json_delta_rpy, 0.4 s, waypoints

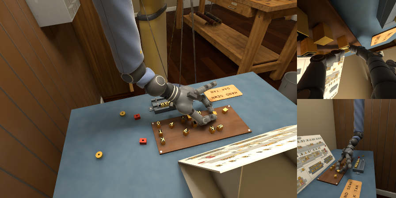R 378 -703 35, 77 28 -57, -12 94 31, 64, tips 0 -16 176, 15 16 178, -15 125 156. Base. Camera 353 -1179 528, -34 65 -68, 92 38 -10

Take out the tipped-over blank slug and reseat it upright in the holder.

{"arm": {"position": {"x": 0.0, "y": 0.0, "z": -0.3}, "rotation": {"roll": -0.1, "pitch": 0.1, "yaw": 0.0}, "grip": 0.54, "thumb": {"thumb_x": 0.0, "thumb_y": -13.8, "thumb_z": -0.1}, "index": {"index_x": 0.0, "index_y": 11.0, "index_z": 0.0}, "middle": {"middle_x": 0.0, "middle_y": 1.3, "middle_z": -1.0}}}
